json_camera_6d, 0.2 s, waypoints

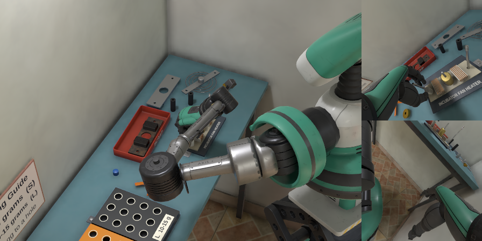R 465 98 1944, 0 71 70, -99 -12 12, 96, tips 15 -12 123, 21 106 124, 4 106 125, -12 107 122, -28 104 102. L 35 38 1757, 0 70 71, 91 30 -30, 20, tips 15 -29 125, 23 -65 126, 7 -64 126, -10 -40 65, -22 -39 58. Base. Camera 2123, 0 -71 -70
{"right": {"position": [0.465, 0.098, 1.944], "rotation": [-0.172, 0.693, -0.700, -0.985, -0.120, 0.123], "gripper": 0.096, "thumb": [0.015, -0.012, 0.123], "index": [0.021, 0.106, 0.124], "middle": [0.004, 0.106, 0.125], "ring": [-0.012, 0.107, 0.122], "little": [-0.028, 0.104, 0.102]}, "left": {"position": [0.035, 0.038, 1.757], "rotation": [0.423, -0.645, 0.636, 0.906, 0.300, -0.299], "gripper": 0.020, "thumb": [0.015, -0.029, 0.125], "index": [0.023, -0.065, 0.126], "middle": [0.007, -0.064, 0.126], "ring": [-0.010, -0.040, 0.065], "little": [-0.022, -0.039, 0.058]}, "base": [0.000, 0.000, 0.000]}

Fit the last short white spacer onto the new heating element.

{"right": {"position": [0.467, 0.099, 1.944], "rotation": [-0.183, 0.693, -0.697, -0.983, -0.129, 0.129], "gripper": 0.096, "thumb": [0.015, -0.012, 0.123], "index": [0.021, 0.106, 0.124], "middle": [0.004, 0.106, 0.125], "ring": [-0.013, 0.107, 0.122], "little": [-0.028, 0.104, 0.102]}, "left": {"position": [0.035, -0.004, 1.715], "rotation": [0.423, -0.645, 0.637, 0.906, 0.299, -0.299], "gripper": 0.021, "thumb": [0.014, -0.029, 0.125], "index": [0.024, -0.066, 0.126], "middle": [0.007, -0.064, 0.126], "ring": [-0.010, -0.040, 0.065], "little": [-0.022, -0.039, 0.060]}, "base": [0.000, 0.000, 0.000]}
